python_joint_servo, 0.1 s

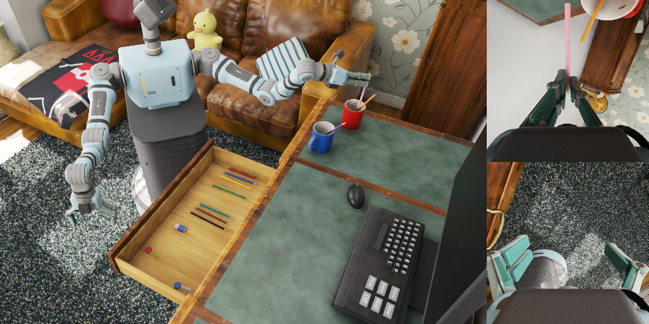R joints 70 11 45 0 -112 0, 552 -319 67, 3 -7 -100, -17 -98 7, 120. L joints 71 41 71 -37 -88 -132, 427 693 364, 10 95 -28, -96 2 -28, 6. Torso joints 76. Camera 1423 -44 1139, -67 19 -72, 28 96 0
right.servo_j([1.213, 0.189, 0.785, -0.002, -1.961, -0.003])
right.gripper.move(0.120)
left.servo_j([1.239, 0.717, 1.236, -0.637, -1.538, -2.298])
left.gripper.move(0.006)
torso.move(0.076)

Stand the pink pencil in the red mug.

right.servo_j([1.213, 0.189, 0.784, -0.002, -1.960, -0.003])
left.servo_j([1.176, 0.782, 1.283, -0.623, -1.554, -2.365])
left.gripper.move(0.000)
